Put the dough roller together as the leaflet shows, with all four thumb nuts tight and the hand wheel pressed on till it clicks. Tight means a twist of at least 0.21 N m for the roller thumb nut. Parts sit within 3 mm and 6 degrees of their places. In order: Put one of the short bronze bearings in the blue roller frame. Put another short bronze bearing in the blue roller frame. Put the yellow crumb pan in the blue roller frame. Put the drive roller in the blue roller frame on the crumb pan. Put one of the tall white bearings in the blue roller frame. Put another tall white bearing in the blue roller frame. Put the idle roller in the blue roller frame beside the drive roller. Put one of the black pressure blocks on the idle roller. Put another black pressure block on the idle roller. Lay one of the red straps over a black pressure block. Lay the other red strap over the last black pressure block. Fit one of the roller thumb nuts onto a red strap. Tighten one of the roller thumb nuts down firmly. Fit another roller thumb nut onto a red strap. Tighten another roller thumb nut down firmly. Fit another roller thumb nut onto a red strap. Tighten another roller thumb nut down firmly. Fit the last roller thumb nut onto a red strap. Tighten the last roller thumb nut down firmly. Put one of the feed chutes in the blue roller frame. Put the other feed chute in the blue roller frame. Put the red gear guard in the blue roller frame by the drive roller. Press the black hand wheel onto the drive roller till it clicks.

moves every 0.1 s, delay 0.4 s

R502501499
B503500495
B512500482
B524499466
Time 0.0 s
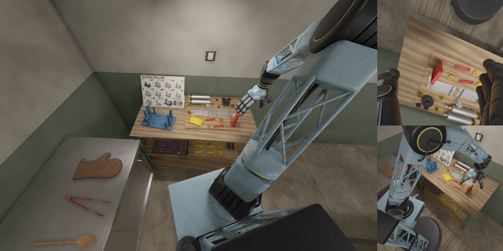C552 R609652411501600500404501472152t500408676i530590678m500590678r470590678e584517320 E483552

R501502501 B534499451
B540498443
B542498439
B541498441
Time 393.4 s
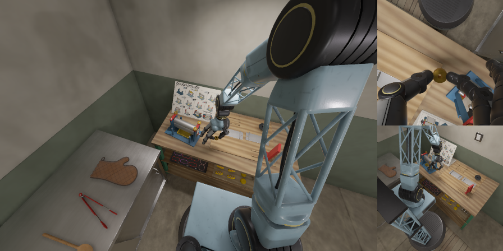C552 R544677369503599488402500481023t500475676i530595676m500522677r470598675e553516306 E517552

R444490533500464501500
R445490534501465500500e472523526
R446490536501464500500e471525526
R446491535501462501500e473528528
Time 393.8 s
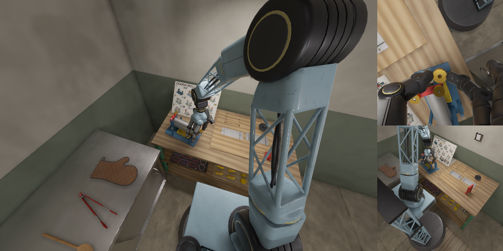C552 R518671380509599491427500432023t500475676i530595676m500522677r470595676e545519309 E517552

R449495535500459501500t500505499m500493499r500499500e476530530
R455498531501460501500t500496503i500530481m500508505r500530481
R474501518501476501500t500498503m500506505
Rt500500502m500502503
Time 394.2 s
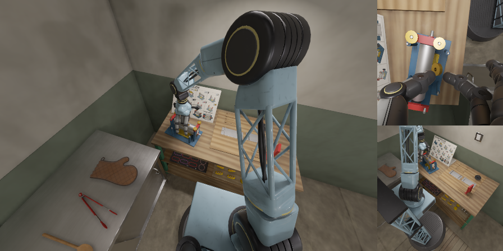C552 R494666395513599497473500404008t500481674i530595676m500512674r470595676e538526318 E517552

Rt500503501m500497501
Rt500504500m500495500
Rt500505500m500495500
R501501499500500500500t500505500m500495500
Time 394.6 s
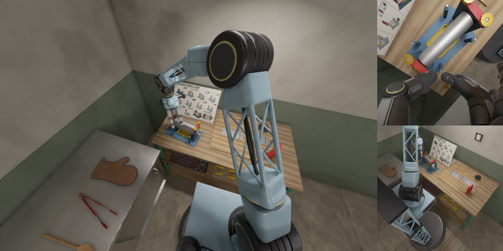C552 R475665407513599503525499403009t500482675i530617663m500514677r470618663e533535326 E517552

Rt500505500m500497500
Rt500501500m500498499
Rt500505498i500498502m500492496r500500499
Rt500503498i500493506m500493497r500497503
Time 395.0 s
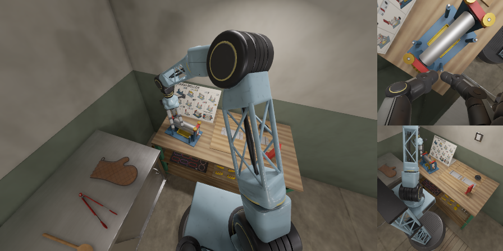C552 R475665407512599503525500403001t500485676i530624657m500510678r470623658e533534326 E517552

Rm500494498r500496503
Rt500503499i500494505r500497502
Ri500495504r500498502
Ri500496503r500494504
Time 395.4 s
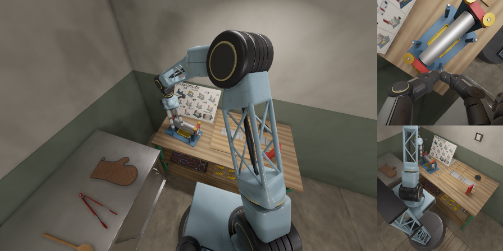C552 R475665407512599503525500403000t500488676i530624657m500508678r470623659e533534326 E517552

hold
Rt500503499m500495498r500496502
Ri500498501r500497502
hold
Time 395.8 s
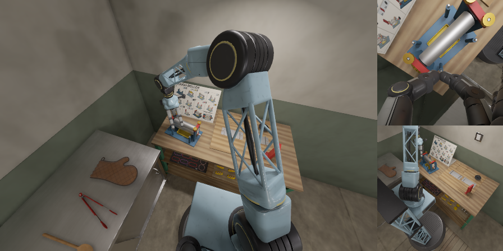C552 R475665407512599503525500403000t500488676i530616664m500507678r470618663e533534327 E517552

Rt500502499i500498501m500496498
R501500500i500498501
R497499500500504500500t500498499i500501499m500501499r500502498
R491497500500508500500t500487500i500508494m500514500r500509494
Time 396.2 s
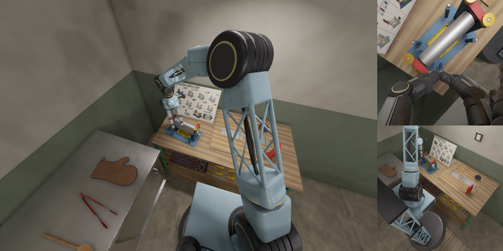C552 R475665407512599503525500403000t500488676i530613666m500507678r470612666e533534327 E517552

R480495501500516500500t500479500i500512491m500524500r500512491
R470492502500524500500t500480500i500510492m500523500r500511491
R460490503500532500500i500507494
R453488503501537500500m500506500
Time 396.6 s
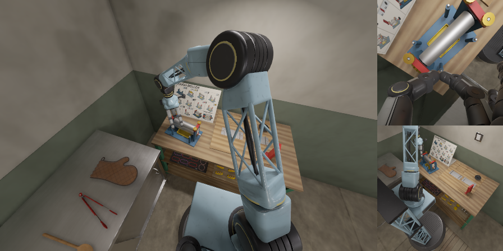C552 R475665407512599503522500403000t500487676i530611667m500508678r470611668e532535327 E517552

R449487503501540500500
R448486502501542500500
R448486503500542500500
R449487503500541501500
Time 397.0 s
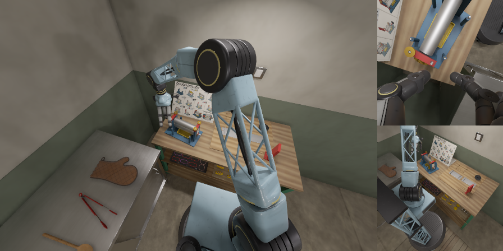C552 R465662408513599499495500400037t500469676i530622659m500530678r470620661e523539328 E517552

R454489503501538501500
R461490502501533500500
R471492501500524500500
R482495500500516501500
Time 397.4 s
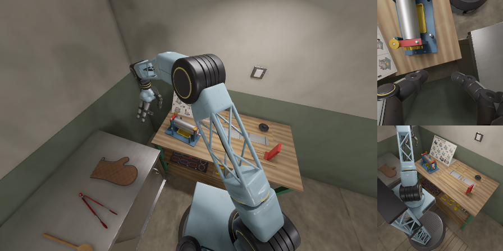C552 R439655410510599492433501426045t500465676i530624657m500533678r470620661e508549329 E517552

R492498500501509501500
R497498500501504501500
hold
hold
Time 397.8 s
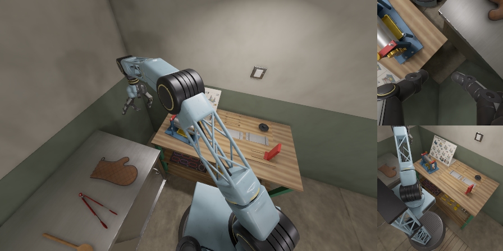C552 R423651411506599489407502463045t500465676i530625657m500533678r470620661e496560331 E517552

hold
hold
hold
hold
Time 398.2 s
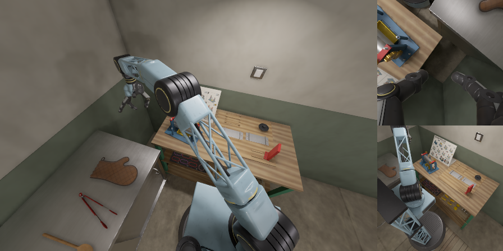C552 R418649412504599489403501475045t500465676i530625657m500533678r470620661e495562331 E517552

hold
R502500498
hold
R502500499
hold
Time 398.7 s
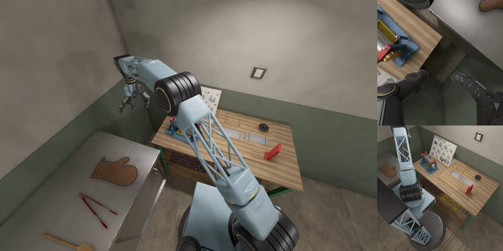C552 R418649412504599489403501475045t500465676i530625657m500533678r470620661e495562331 E517552

hold
B497500500
B487500500
B472500500
B458500502
